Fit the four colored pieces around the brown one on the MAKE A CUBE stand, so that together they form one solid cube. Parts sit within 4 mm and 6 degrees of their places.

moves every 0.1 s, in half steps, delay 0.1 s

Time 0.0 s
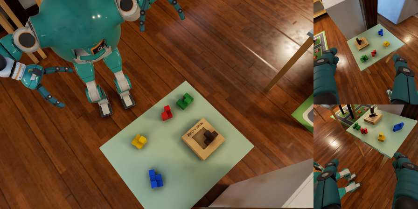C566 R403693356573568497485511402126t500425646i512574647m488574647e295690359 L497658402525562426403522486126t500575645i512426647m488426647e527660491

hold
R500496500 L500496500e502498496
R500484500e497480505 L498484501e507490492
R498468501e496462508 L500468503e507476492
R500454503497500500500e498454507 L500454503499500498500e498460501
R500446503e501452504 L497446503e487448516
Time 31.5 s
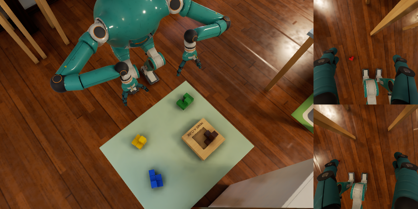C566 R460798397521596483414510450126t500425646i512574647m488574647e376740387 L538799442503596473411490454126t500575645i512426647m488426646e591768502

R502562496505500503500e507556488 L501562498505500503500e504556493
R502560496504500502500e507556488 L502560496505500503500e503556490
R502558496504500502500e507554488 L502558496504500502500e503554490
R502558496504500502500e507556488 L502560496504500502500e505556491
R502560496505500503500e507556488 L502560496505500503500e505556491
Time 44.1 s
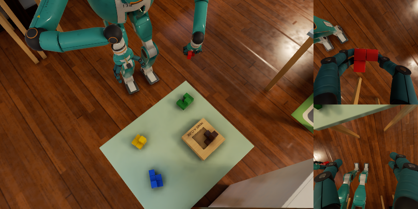C566 R461729396517598489413510451110t500436646i512563647m488563647e376677403 L548818491497596527599506491044t500531645i512470647m488470646e556727540

R499480502495500497500t500506500i500490499m500490499 L511390463480574512500
R498482504495500497500t500506500i500489500m500489500 L508392461482574508500
R499480502495500497500t500507500i500489500m500489500 L506392460483572507500
R499480502495500497500t500507500i500494500m500494500 L502392458482574504500
R499482502496500498500t500508500i500495500m500495500 L501394457481574501500
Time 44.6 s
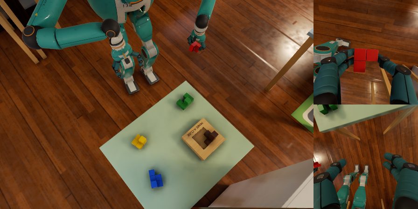C566 R460724396520597484414510450086t500445645i512549647m488549647e375675403 L551788480500600509568507427044t500531645i512470647m488470646e571711543

R499482502496500498500t500508500 L496394457483572498500
R499480502495500497500t500502501i500494500m500494500 L491394454485572494500
R499480502495500497500t500499500i500499500m500499500 L487396452486572492500
R499482502495500497500t500502500 L486398451486570492500
R498482504495500497500t500508500i500495500m500495500 L482398449486570488500
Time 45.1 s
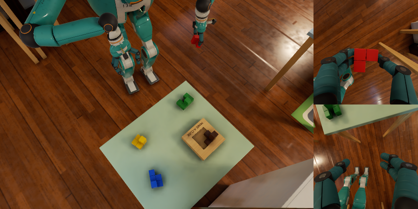C566 R460719397522595480414510450073t500452646i512542646m488542646e373672403 L549759467504600491504491400044t500531645i512470647m488470646e581695539

R498480504496500498500t500503500i500501500m500501500 L479400450487568486500
R499480502496500498500t500501500i500501500m500501500 L476400448488566484500
R499482502495500497500 L476402448487566482500
R499482502495500497500 L472402446488566480500
R499482502496500498500 L472404448489562478500
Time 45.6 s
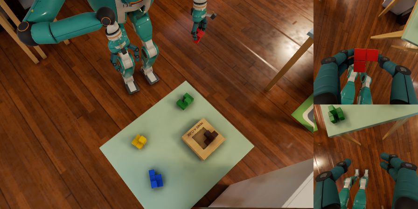C566 R460714397525594476414509450070t500456646i512543647m488543647e372670403 L544731453507597475441484421044t500531645i512470647m488470646e584683527

R499484502496500498500 L474420456490552481500
R499488502496500498500 L482440467493542485500
L492466482496524491500
hold
hold
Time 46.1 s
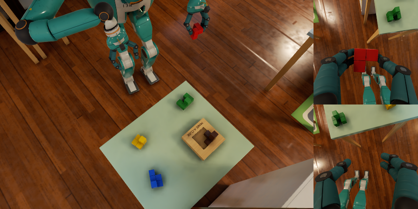C566 R460711398526593473414509449070t500456646i512543647m488543647e372668403 L538712442509593464411491455044t500531645i512470647m488470646e584674515

L500500500
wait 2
R500498500
hold
R501498498
hold
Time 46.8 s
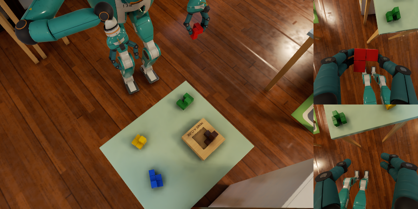C566 R460710398526593473414509449070t500456646i512543647m488543647e372668403 L538712442509593464411491455044t500531645i512470647m488470646e584675515

hold
hold
B502499501
B507495502
B515490505
B522485508
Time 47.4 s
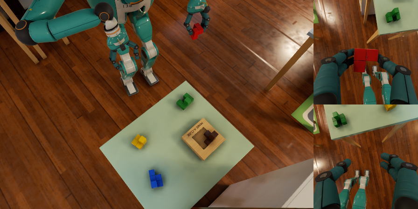C566 R460710396526593473415509449070t500456646i512543647m488543647e372668401 L538712441509593463411491455044t500531645i512470647m488470646e584675514

B529481510
B536477512
B541473514
B546470516
B550467517
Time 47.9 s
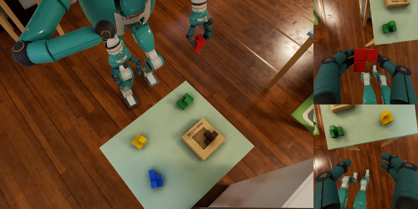C566 R464710373527593474417509445070t500456646i512543647m488543647e375668378 L540712422510593464413491451044t500531645i512470647m488470646e582675499

B552466518
B552466518
B553466519
B553466519
R500500500 B551466518
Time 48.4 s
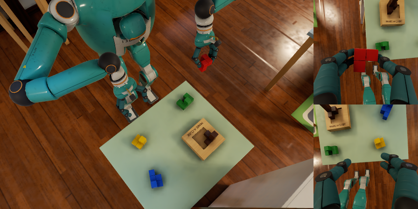C566 R472710340529593476421509439070t500456646i512543647m488543647e383668339 L545712394513593465417491445044t500531645i512470647m488470646e581675474

B547469516
B544472515
B539475513
B533478511
B526482509
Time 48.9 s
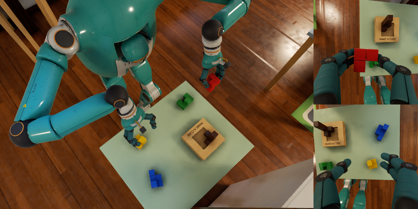C566 R481710312530593478425509435070t500456646i512543647m488543647e392668304 L550712370515593466420491440044t500531645i512470647m488470646e582675452

B519487507
B512492505
hold
hold
hold
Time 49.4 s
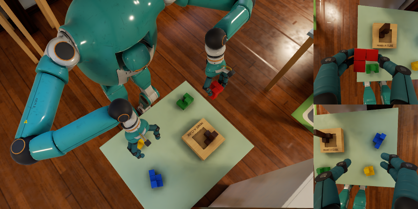C566 R484710304531593479426509433070t500456646i512543647m488543647e396668292 L552712363516593466422491439044t500531645i512470647m488470646e582675444

hold
hold
hold
hold
hold
E500491
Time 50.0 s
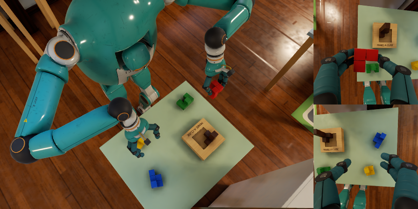C566 R484710304531593479426509433070t500456646i512543647m488543647e396668292 L552712363516593466422491439044t500531645i512470647m488470646e582675444

E500469
Lt500478494m500519495 E500440
E500420
E500421
E500445
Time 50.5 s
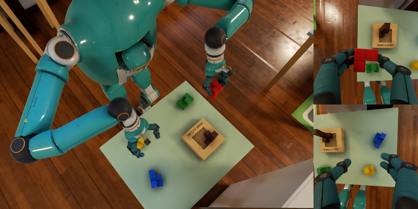C566 R484710304531593479426509433070t500456646i512543647m488543647e396668292 L552712363516593466422491439044t500531645i512470647m488470646e582675444

hold
hold
hold
hold
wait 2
R503524484499512502500 L493508474501498498500
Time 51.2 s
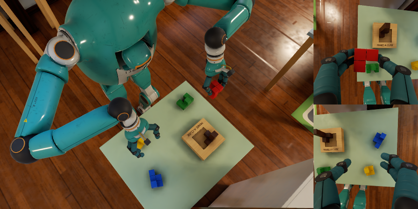C566 R484710304531593479426509433070t500456646i512543647m488543647e396668292 L552712363516593466422491439044t500531646i512470647m488470646e582675444

R508550465499524504500 L485518443504498498500
R514572449499532507500 L479526417505496497500
R516584440499540507500 L476530401507496495500
R515590439496544507500 L474532397507496495500
R516586440496542507500 L474530400505496497500
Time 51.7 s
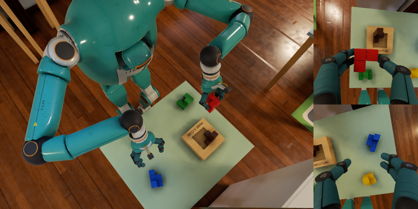C566 R486725294520594472412505453070t500456646i512543647m488543647e402676292 L548718347518594471423495436044t500531646i512470647m488470646e577679424

R514574449498536506500 L478526414505496497500
R509558461496528505500 L484520435
R505530478497516503500 L490510465
R502510494 L498502490498500499500
hold
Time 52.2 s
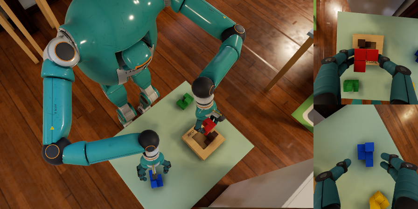C566 R488743281506594467402499481070t500456646i512543647m488543647e411686294 L542724327521595475425500434044t500531646i512470647m488470646e568681404

L502500501
hold
hold
L500514500
L499530502501500498500
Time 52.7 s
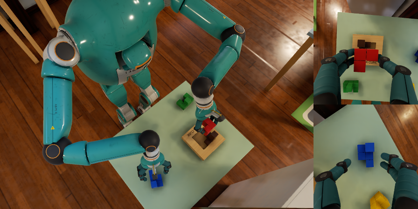C566 R489743281506594466402499481070t500456646i512543647m488543647e411686294 L543724326522594475425500434044t500531646i512470647m488470646e568681404

L499550502
L500564500
L501566498
L501560498
L506544500
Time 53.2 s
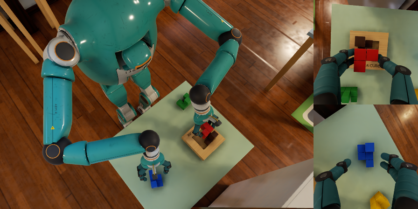C566 R489743281506594466402499481070t500456646i512543647m488543647e411686294 L543738327522594476425501434044t500531646i512470647m488470646e566687405

L506524500
L504512498
L501508498
hold
hold
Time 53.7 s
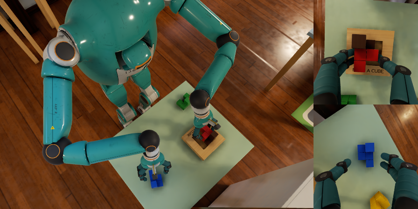C566 R489743281506594466402499481070t500456646i512543647m488543647e411686294 L544745326522594475425501434044t500531646i512470647m488470646e565690406

hold
L500500503
L500500503500502500500
L502502501
L502506501499500502500
L502508501
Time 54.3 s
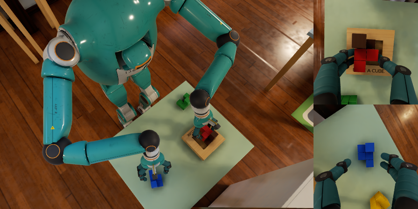C566 R489743281506594466402499481070t500456646i512543647m488543647e411686294 L544746327522594475424501435044t500531646i512470647m488470646e566690407

L502508501
L502508501
L500506500
hold
hold
Lt500489498i500510498m500510498
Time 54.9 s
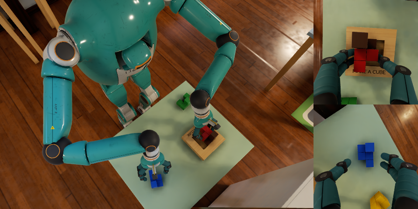C566 R489743282506594466402499481070t500456646i512543647m488543647e411686294 L544747327522594475424500435045t500532646i512470647m488470647e566691408

Lt500500501i500501500m500501500
Lt500501500i500498500m500499500
Lt500502500i500497500m500497500
Lt500503499i500496500m500496500
Lt500508500i500492500m500492500
Lt500508500i500491500m500491500
Lt500506500i500493500m500493500
hold
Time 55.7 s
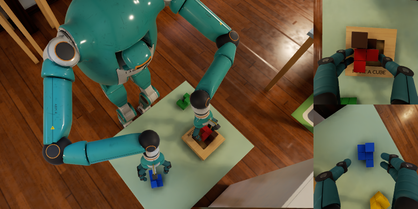C566 R489743282506594466402499481070t500456646i512543647m488543647e411686294 L544748327522594475424500435060t500539646i512463647m488463647e566692408

Lm500499500
L495480506
L487444515
L482418521
L478414523
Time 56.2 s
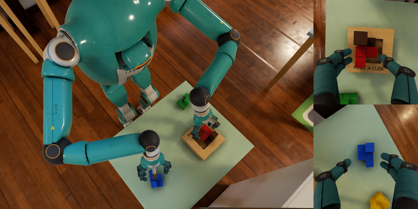C566 R489743281506594466402499481070t500456646i512543647m488543647e411686294 L543742328522594475424500435066t500542646i512459647m488459647e567689408

L485436518e505478497
R500500500 L492470509
L499494502
hold
hold
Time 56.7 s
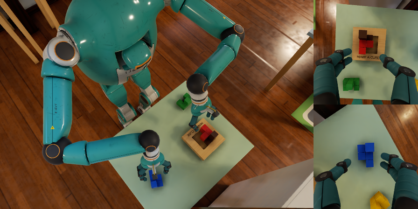C566 R489743281506594466402499481070t500456646i512543647m488543647e411686294 L539728332522594475424500435066t500542646i512459647m488459647e569684408

R501524490t500505500i500495500m500495500
R503550481
R504560480t500505500i500495500m500495500
R503554481498500499500t500505500i500495500m500495500
R502532488t500505500i500495500m500495500
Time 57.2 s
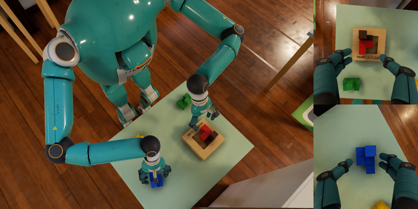C566 R489752278505594466402499481062t500460646i512539647m488539647e412689295 L539728332522594475424500435066t500542646i512459647m488459647e568684407

Rt500505500i500495500m500495500
Rt500505500i500495500m500495500
Rt500505500i500495500m500495500
Rt500505500i500495500m500495500
Rt500502500i500495500m500495500
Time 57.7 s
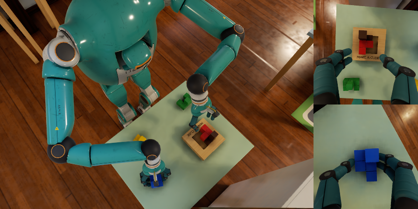C566 R489756277506594466402499481048t500467646i512532647m488532647e412691296 L539728332522594475424500435066t500542646i512459647m488459647e568684407

Rt500504499i500497499m500497499
Rt500513497i500491498m500491498
Rt500522493i500486496m500486496
Rt500523493i500484496m500484496
R500496500t500523493i500482496m500483496 L499498502500502500500t500504500i500496500m500496500
R500474500m500482496 L497486503496514507500t500513500i500487500m500487500
R502446501501500498500 L498472506492528519500t500514500i500486500m500485500
R507422511507498498500 L499460510488540529500
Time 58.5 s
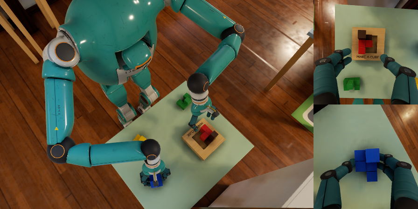C566 R489753277506594466402499481044t500470645i512531646m488530646e412690295 L539727332518594473421498438073t500546646i512455647m488456647e570684409

R513408524517494496500 L498454512487548534500
R527416552532488490500 L498450509486552535500
R542434577550484484500 L498450509485552537500
R552444591558482481500 L497450510485552537500
R554446595561480481500 L496450507486554538500t500501500
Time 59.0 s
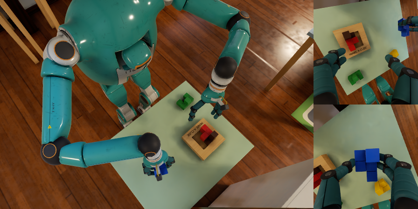C566 R495732288516598490404513474044t500470645i512531646m488530646e412682293 L537714335474589463409465479095t500556646i512445647m488444647e576682424

R554448595561478481500 L496450507486554538500
R555450593561480481500 L492454506485552537500
R555450596561480481500 L481466505484550534500
R552452593559480479500 L469482500488544529500
R544460579551484483500 L463504495493526518500
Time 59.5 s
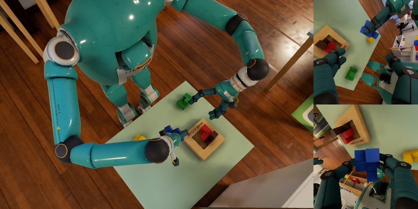C566 R511717316530583548415546474044t500470645i512531646m488530646e422687295 L534701337431568475428436528095t500557646i512445647m488444647e575686421

R535470558537488487500 L465520492498510506500
R520482535522492492500 L477516496500502500500
L493506499
hold
hold
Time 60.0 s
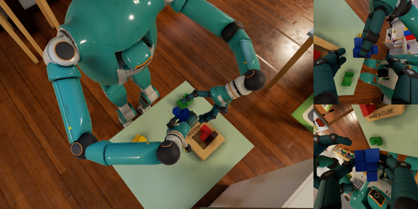C566 R519710330531562572423561481044t500470645i512531646m488530646e430694299 L527703336423561482437432538095t500557646i512445647m488444647e571689417

L500500500
hold
L488506498t500495500i500504500m500505500
L470518495
L457528492i500504500
L455532491t500497500i500504500m500505500
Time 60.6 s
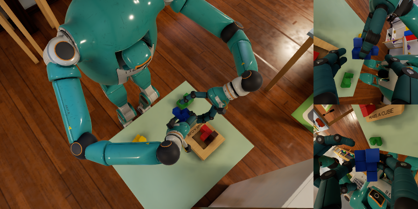C566 R519710330531562572423561481044t500470645i512531646m488530646e430694300 L524705335423561482437432538090t500554646i512447647m488447647e571691417

L467524490500498500500i500504500m500505500
L485512496i500504500m500505500
Lt500498500i500504500m500505500
Lt500497500i500504500m500505500
Lt500496500i500504500m500505500
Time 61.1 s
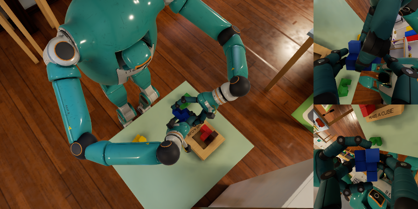C566 R519710330531562572423561481044t500470645i512531646m488530646e430694299 L517710334423561482437432538080t500551646i512453647m488454647e569694416

Lt500496500i500505500m500505500
Lt500496500i500505500m500499500
Li500505500m500499500
Lt500497500i500499500
Li500503500m500504500
Lt500488499i500510499m500511499
Lt500480497i500518498m500518498
Lt500478497i500519498m500518498
Lt500477496i500521497m500520497
Lt500477496
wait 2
Rt500511497i500491498m500491498
Rt500499500i500499500m500499500
Rt500498500i500501500m500501500
Rt500498500i500503500m500503500
Rt500497500i500504500m500504500
Rt500493500i500508500m500508500
Rt500491500i500508500m500508500
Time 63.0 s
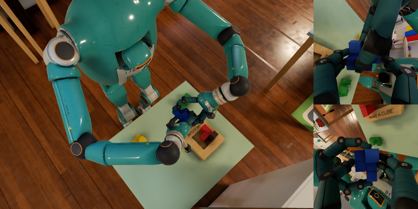C566 R519710330531562572423561481050t500466645i512533647m488533647e430694299 L517710334423561482437432538069t500544645i512458647m488458646e569694416

hold
Rt500496500
hold
R496492492m500501500
R489480475
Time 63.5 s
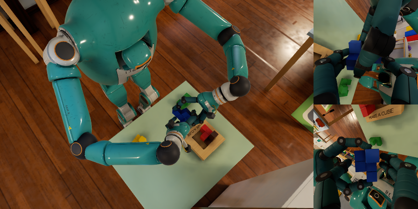C566 R519710330531562572423561481066t500458645i512541647m488541647e430694299 L517710334423561482437432538069t500544645i512458647m488458646e569694416

R479468459501502493500
R467464446503506484500
R457476448505510473500 L502496501
R453496463508516457500 L510490503
R452510476510520448500e394578533 L520490501508486499500
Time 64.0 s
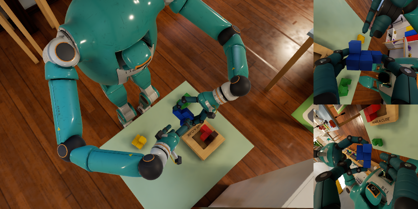C566 R511703318545554571433573487066t500458645i512541647m488541647e419693297 L518709334423561482437432538069t500544645i512458647m488458646e569694416

R453514478511520444500 L527498496521462500500
R457514480510518448500 L526506493530444499500e517496533
R464510483508516460500 L521514491533434499500e514496533
R476508491505510473500 L517520486535428498500
R491504495503504487500 L516520484535426498500
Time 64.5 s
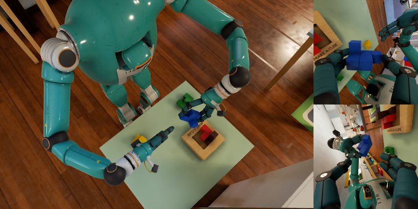C566 R500705312574521563471596502066t500458645i512541647m488541647e395713310 L524711332436569465430430489069t500544645i512458647m488458646e572692422

L516520484535428498500
L516518484537426500500
L516520484538426498500
L514520483538426498500
L514518483537426500500
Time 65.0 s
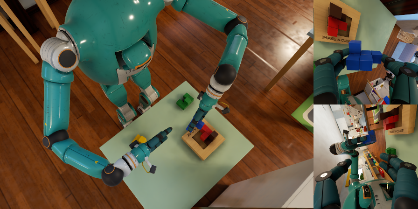C566 R499705312576518563474597503066t500458645i512541647m488541647e394715312 L529717327466584458459446426069t500544645i512458647m488458646e574686421

L515520482535426498500
L515520482537426497500
L514520480538426498500
L514518480537428500500
L515520482537428497500
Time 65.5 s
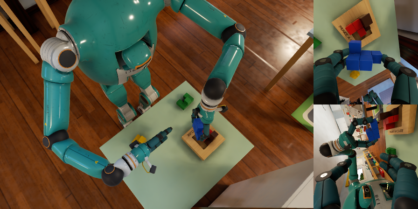C566 R499705312575518563474597503066t500458645i512541647m488541647e394715312 L534723323492597477522479405069t500544645i512458647m488458646e568681405

L514518483534434497500
L512514486527446499500
L508510491517464499500
L504504495507486498500
hold
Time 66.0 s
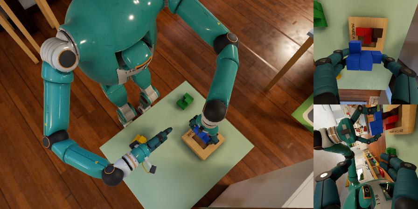C566 R499705312575518563474596503066t500458645i512541647m488541647e394715312 L537727319499600500565500424069t500544645i512458647m488458646e558677391

hold
Rt500498500i500502500m500502500 L500514500
L501530498501500498500
Ri500502500m500502500 L501550498e490530499
L500564500
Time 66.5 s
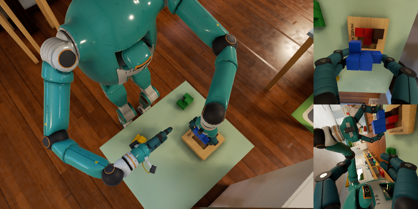C566 R499705312575518563474597503069t500456645i512542647m488542647e394715312 L538732319500600501565500424069t500544645i512458647m488458646e557678391

L502566501
L504558498
L506540500
L506522500
L503512500
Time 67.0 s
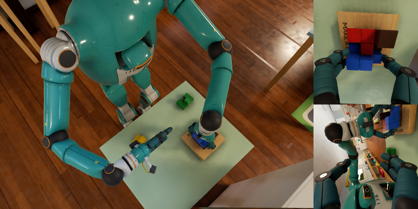C566 R499705312575518563474597503070t500456645i512543647m488543647e394715312 L538747319500600501565500424069t500544645i512458647m488458646e555686391

L500508500
L500504500
hold
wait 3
L503500500
L503504500
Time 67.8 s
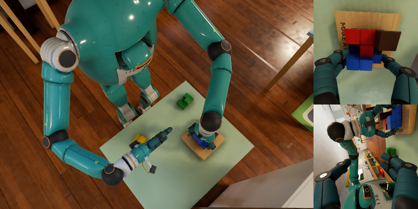C566 R499705312575518563474597503070t500456645i512543647m488543647e394715312 L539748319500600501565500424069t500544645i512458647m488458646e554687392

L500506500500498500500
L499508502
L500508500
L500506500
L500504500
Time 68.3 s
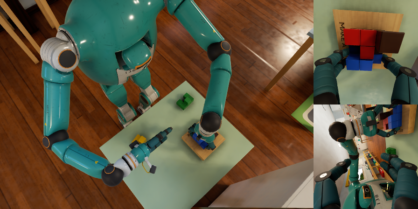C566 R499705312575518563474597503070t500456645i512543647m488543647e394715312 L539750319500600501565500424069t500544645i512458647m488458646e554688392

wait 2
L500502500t500482498i500515498m500515499
Lt500494500i500505500m500505500
Lt500501500i500499500m500499500
Lt500502500i500498500m500498500
Lt500503500i500497500m500497500
Lt500504500i500496500m500496500
Lt500509500i500491500m500491500
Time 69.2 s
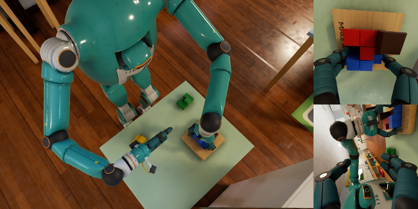C566 R499705312575518563474596503070t500456645i512543647m488543647e394715312 L539751319500600501565500424074t500547646i512456647m488456646e554688392

Lt500507500
hold
hold
hold
hold
R497500500499500502500 L500494500
